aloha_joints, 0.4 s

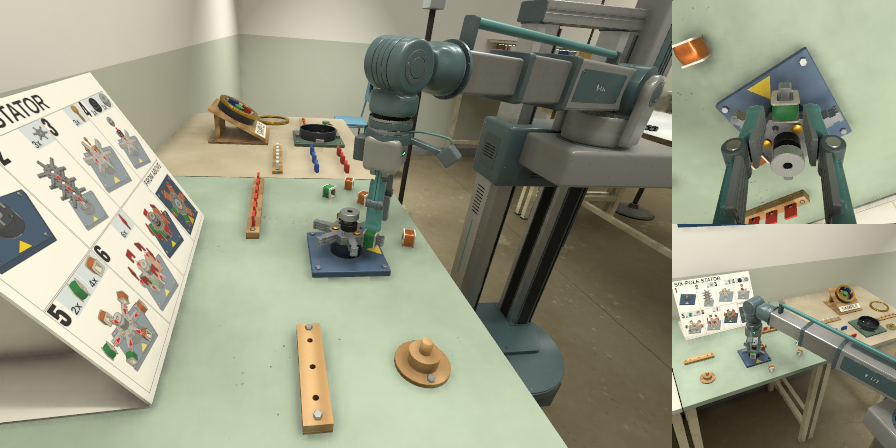R joints 64 93 126 127 0 -93 57, 366 -638 940, 0 0 -100, 86 -51 0, 31. Torso joints 636. Camera 885 -799 1204, -87 16 -47, 14 99 7
[1.111, 1.629, 0.126, 0.127, 0.001, -1.630, 0.990, 0.33, 0.636]

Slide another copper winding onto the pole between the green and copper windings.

[1.122, 1.627, 0.092, 0.093, 0.001, -1.627, 0.770, 0.41, 0.636]
